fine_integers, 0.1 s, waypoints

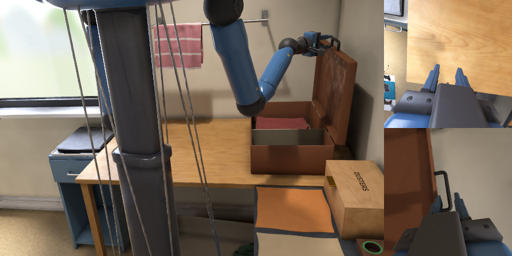R 651 -499 1272, 77 -64 -3, 1 -4 100, 31. L 341 358 982, 20 4 -98, 20 -98 1, 41. Base. Camera -895 -507 1516, 85 37 -38, 37 -93 -8
65146,-49922,127226,15012,6790,7012,3142,34114,35843,98211,-30927,-3213,-3246,4122,0,0,0

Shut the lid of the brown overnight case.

65140,-49994,127174,14933,6909,7013,3142,34148,35828,98262,-30944,-3253,-3321,4122,-31,0,3
